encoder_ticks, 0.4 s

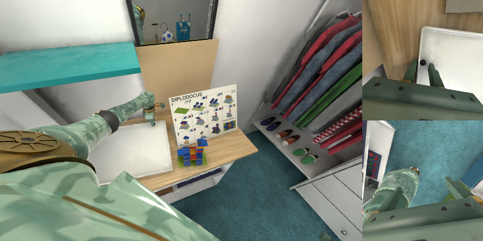R joints -15 -2 19 118 141 124 119, 247 -329 -4, 0 0 -100, 0 -100 0, 110. L joints 44 41 -35 45 81 -90 -36, 493 496 20, 1 -1 -100, -81 -59 0, 30. Torso joints 409. Base. Head 31 47. Camera 112 41 646, 58 35 -73, 51 -86 0
1882,2023,2261,3389,3651,3456,3403,110,2547,2511,1649,2563,2964,1023,1635,30,409,0,0,2048,2400,2583

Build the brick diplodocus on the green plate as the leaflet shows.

1883,2023,2261,3389,3651,3456,3403,110,2549,2509,1648,2558,2963,1025,1632,1,409,0,0,2048,2399,2583
